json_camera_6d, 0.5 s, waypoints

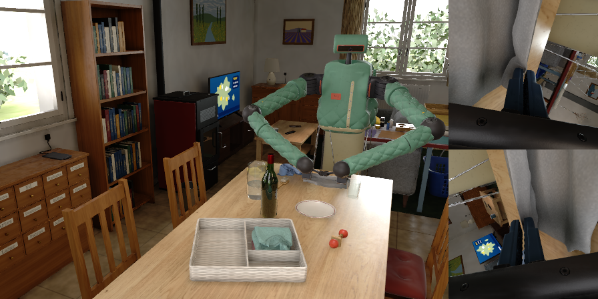R 494 133 2158, 33 24 91, -19 96 -19, 5. L 665 153 2090, 33 25 91, 19 -96 19, 3. Base. Camera 811, 0 -95 -30
{"right": {"position": [0.494, 0.133, 2.158], "rotation": [0.926, 0.107, -0.361, -0.186, 0.964, -0.190], "gripper": 0.005}, "left": {"position": [0.665, 0.153, 2.090], "rotation": [-0.926, -0.115, 0.361, 0.194, -0.962, 0.192], "gripper": 0.003}, "base": [0.000, 0.000, 0.000]}

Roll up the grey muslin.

{"right": {"position": [0.494, 0.112, 2.152], "rotation": [0.927, 0.110, -0.359, -0.230, 0.922, -0.312], "gripper": 0.020}, "left": {"position": [0.666, 0.133, 2.086], "rotation": [-0.926, -0.115, 0.361, 0.235, -0.921, 0.310], "gripper": 0.020}, "base": [0.000, 0.000, 0.000]}
